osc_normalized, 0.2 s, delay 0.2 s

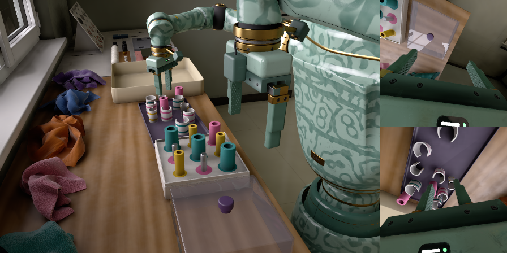R 505 -403 132, 0 -1 -100, 80 60 -1, 43. L 528 229 309, 0 0 -100, 0 100 0, 110. Base. Camera 774 638 552, -29 -83 -47, -94 34 -2

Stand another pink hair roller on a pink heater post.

[-0.025, -0.124, -0.119, 0.000, 0.000, 0.000, 0.22, 0.000, 0.000, 0.000, 0.000, 0.000, 0.000, -1.00, 0.000, 0.000, 0.000]
